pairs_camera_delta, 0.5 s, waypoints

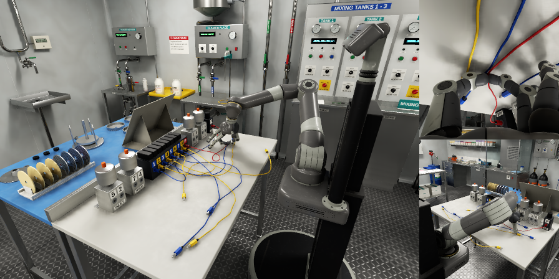R 104 29 1471, -12 78 61, -99 -2 -17, 0, tips 0 -13 159, 30 108 169, 0 6 161, -30 108 169. Base. Camera 668, -2 -91 -42

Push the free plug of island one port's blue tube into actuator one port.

position x=+10 y=+4 z=+5 rotation rx=+0.1 ry=+1.1 rz=+0.5 thumb thumb_x=+0 thumb_y=+5 thumb_z=-2 index index_x=+0 index_y=-8 index_z=+4 middle middle_x=+0 middle_y=-7 middle_z=-4 ring ring_x=+0 ring_y=-9 ring_z=+4
